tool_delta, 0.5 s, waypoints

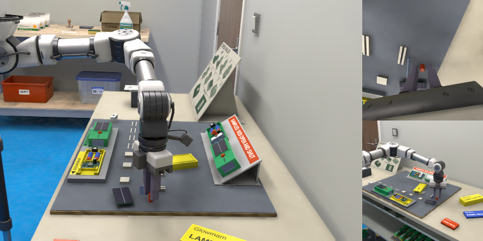R -48 488 841, 0 100 0, 54 1 -84, 23. Base. Camera 1346, 2 33 94, 100 -5 0

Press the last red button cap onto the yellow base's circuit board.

R501500503500500500477
